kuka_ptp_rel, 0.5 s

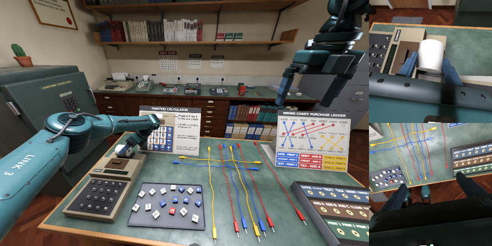R joints 142 43 -121 80 -56 104 -149, 463 -295 1197, 0 0 -100, 0 -100 0, 110. L joints 92 18 -121 53 78 -101 114, 567 336 889, -17 71 -69, 96 -4 -28, 55. Torso joints 365. Base. Camera 120 6 1318, 86 6 -51, 7 -100 0

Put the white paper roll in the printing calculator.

R: PTP_REL {A1 -0.05, A2 -0.04, A3 -0.01, A4 -0.07, A5 0.00, A6 -0.01, A7 -0.04}
L: PTP_REL {A1 -2.29, A2 -0.93, A3 0.14, A4 -2.12, A5 -0.72, A6 1.30, A7 0.07}
L: GRIP(40.8)
